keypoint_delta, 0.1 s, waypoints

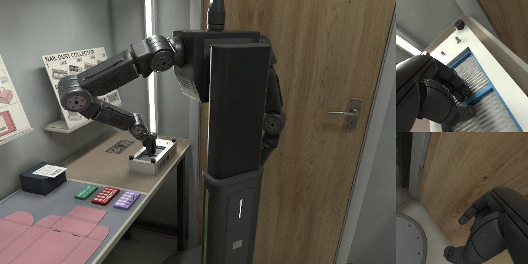R 215 875 1267, -13 97 -22, -7 22 97, 22, tips 12 15 104, 13 64 105, 5 37 62, -9 34 55, -18 33 49. L -204 581 1220, 4 100 1, -25 2 -97, 12, tips 12 -27 104, 19 -52 106, 6 -53 105, -8 -36 48, -18 -35 43. Base. Camera 1400, 1 36 93, 100 -2 0

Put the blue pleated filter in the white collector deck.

R500500500t500500500i500500500m500499500r500500500l500500499 L500501500497499490502499509t500507500i500497500m500496500r500501504l501502504 B500500500
